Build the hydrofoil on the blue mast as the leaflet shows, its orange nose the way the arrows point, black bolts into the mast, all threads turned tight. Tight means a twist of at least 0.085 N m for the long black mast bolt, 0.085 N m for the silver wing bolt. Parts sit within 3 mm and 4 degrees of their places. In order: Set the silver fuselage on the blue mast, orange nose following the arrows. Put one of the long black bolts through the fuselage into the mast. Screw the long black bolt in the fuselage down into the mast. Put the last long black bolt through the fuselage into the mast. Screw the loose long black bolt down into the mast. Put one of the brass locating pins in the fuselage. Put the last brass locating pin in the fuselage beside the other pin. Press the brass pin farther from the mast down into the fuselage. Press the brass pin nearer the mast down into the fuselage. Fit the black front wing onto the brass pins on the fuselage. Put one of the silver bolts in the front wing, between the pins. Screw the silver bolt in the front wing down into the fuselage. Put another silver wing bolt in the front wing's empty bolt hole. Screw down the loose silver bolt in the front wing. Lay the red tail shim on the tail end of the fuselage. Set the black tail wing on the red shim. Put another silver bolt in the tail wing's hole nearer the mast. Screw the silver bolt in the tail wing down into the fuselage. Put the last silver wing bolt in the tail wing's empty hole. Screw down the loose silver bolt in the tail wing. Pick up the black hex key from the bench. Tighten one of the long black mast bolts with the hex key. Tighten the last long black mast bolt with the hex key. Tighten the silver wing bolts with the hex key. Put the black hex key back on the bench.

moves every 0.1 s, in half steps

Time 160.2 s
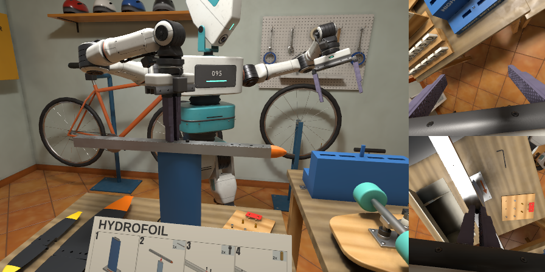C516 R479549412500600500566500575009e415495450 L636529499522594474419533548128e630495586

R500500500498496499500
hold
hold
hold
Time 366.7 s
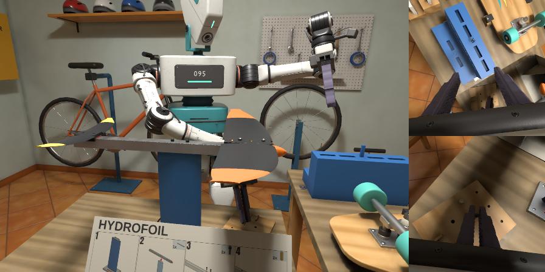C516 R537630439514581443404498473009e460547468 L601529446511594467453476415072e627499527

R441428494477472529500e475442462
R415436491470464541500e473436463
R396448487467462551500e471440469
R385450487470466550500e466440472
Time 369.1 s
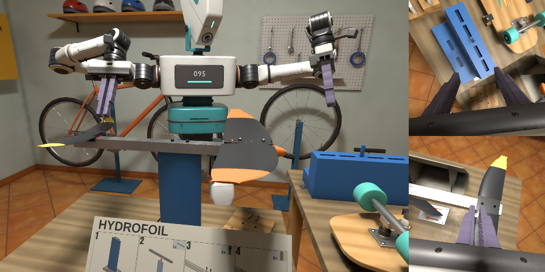C516 R425535428495582443400499507009e363496499 L601529446511594467453476415072e627499527

R474500503501508496500
R489502501500504500500
hold
hold
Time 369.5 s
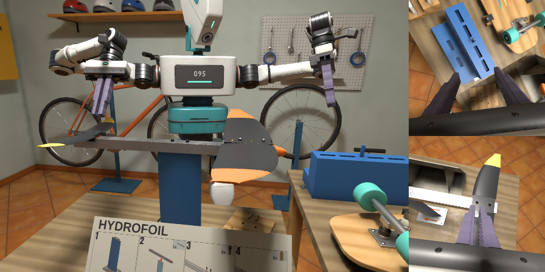C516 R423535428494582443400500510009e362498501 L601529446511594467453476415072e627499527

hold
R497502487
R497506474
R496512462
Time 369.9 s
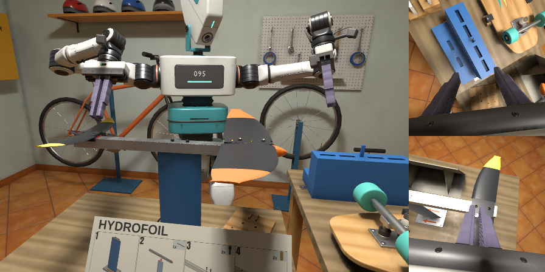C516 R422536425494582443400500510009e363498500 L601529446511594467453476415072e627499527

R498514456
R497516466498500499500
R499516481
R498512491
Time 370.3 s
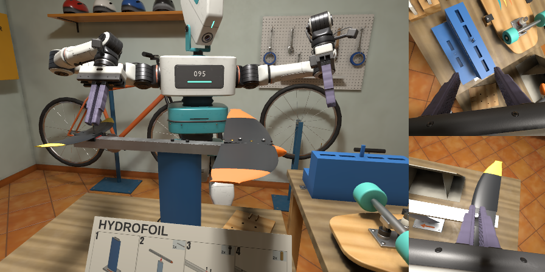C516 R422540418494582443400500510009e364498498 L601529446511594467453476415072e627499527

R501508498e499492504
Re499492504
hold
hold
hold
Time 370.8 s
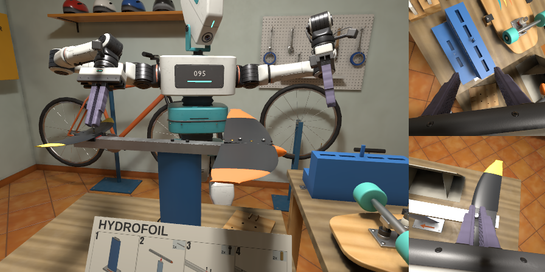C516 R422540418494582442400500510009e364497498 L601529446511594467453476415072e627499527

R498504499
R498508499
R500510500502500501500
R500510500
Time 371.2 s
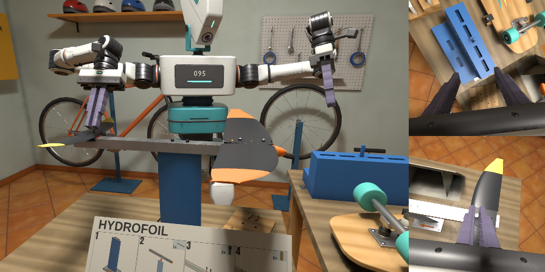C516 R422542418494582443400500510009e364498498 L601529446511594467453476415072e627499527

R500512500
R500512500
R500510500
R500510500
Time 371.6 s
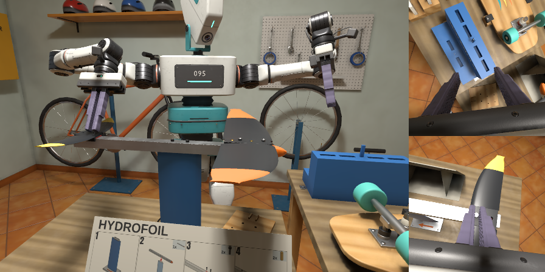C516 R422544418494582443400499510009e364498498 L601529446511594467453476415072e627499527

R500508500
hold
R500500500
hold
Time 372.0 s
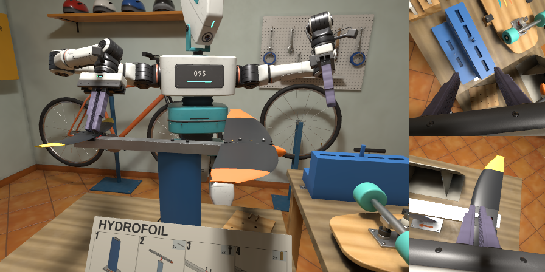C516 R422544418494582443400500510009e363498498 L601529446511594467453476415072e627499527

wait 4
R500500500500500500512
hold
hold
hold
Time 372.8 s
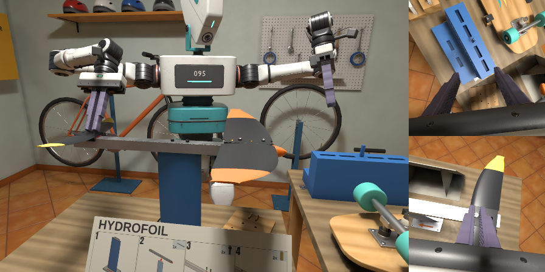C516 R422544418494582443400500510020e363498498 L601529446511594467453476415072e627499527

hold
hold
R502502501503494503500
R504502501513466520500
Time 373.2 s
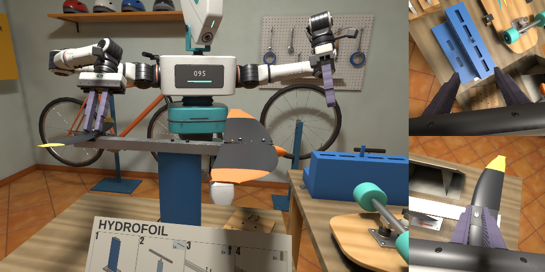C516 R422545418495583445400497505021e364498498 L601529446511594467453476415072e627499527

R504502501521436537500
R503504503526424542500
R503506505526422541500
R500506506525418536500e513486483
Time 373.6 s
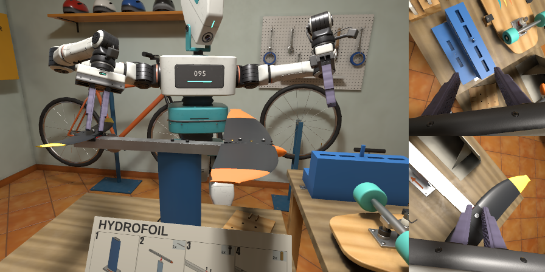C516 R423544418496591458419473449021e367495493 L601529446511594467453476415072e627499527

R498508508526416534500
R493510509526416532500
R492510508525416528500
R490508506525414523500e515488483
